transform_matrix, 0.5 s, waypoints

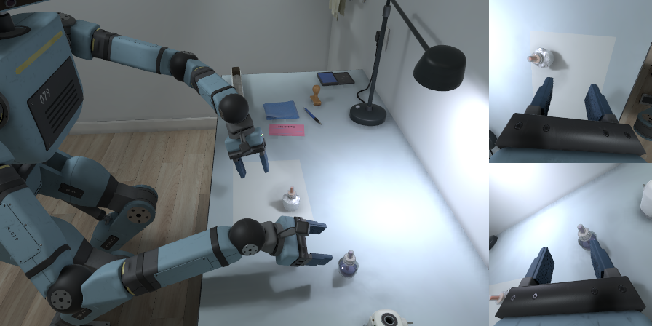R 811 -396 80, 94 13 -33, 3 -95 -30, 62. L 670 -157 111, 27 -28 -92, -96 5 -29, 55. Camera 664 -948 739, -2 79 -61, 100 -1 -4
right matrix: 0.349 0.028 0.937 0.811 -0.268 -0.955 0.128 -0.396 0.898 -0.296 -0.325 0.080; gripper: 0.062
left matrix: -0.126 -0.955 0.269 0.670 -0.958 0.047 -0.282 -0.157 0.257 -0.293 -0.921 0.111; gripper: 0.055

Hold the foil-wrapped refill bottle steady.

right matrix: 0.451 -0.472 0.758 0.799 -0.795 -0.598 0.101 -0.330 0.405 -0.648 -0.645 0.114; gripper: 0.050
left matrix: 0.077 -0.851 0.520 0.691 -0.727 -0.404 -0.555 -0.133 0.682 -0.335 -0.650 0.097; gripper: 0.076
